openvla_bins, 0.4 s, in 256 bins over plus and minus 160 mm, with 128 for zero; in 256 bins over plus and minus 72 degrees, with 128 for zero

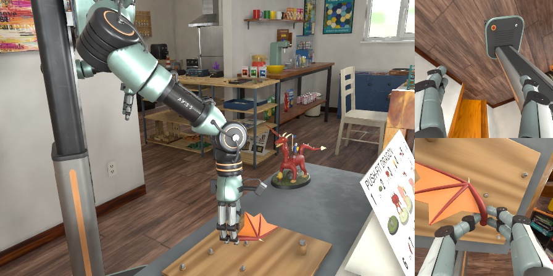R 58 226 775, 6 99 14, -33 15 -93, 7, tips 0 -13 145, 12 11 146, -12 11 146. L -355 -105 1477, -18 97 19, 24 23 -94, 126, tips 0 75 145, 12 -74 147, -12 -74 147. Base. Camera 1323, -3 -96 -29

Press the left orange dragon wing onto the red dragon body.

135 117 136 115 74 115 0 128 128 128 128 128 128 128 128 128 128 128 128 128 128 128 255 128 128 128 128 128 128 128 128 128 128 128 128
